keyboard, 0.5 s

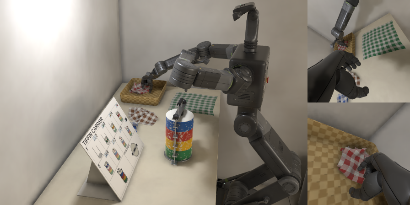R -49 922 2082, -7 100 6, -70 -9 71, 33, tips 15 14 124, 15 79 125, 6 44 74, -10 40 66, -22 39 60. L 166 703 1626, 0 100 0, 10 0 -100, 59, tips 15 -10 124, 21 -84 125, 4 -84 125, -12 -85 121, -27 -87 109. Base. Camera 954, 0 44 90, 100 0 0

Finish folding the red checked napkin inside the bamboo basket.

R> f11
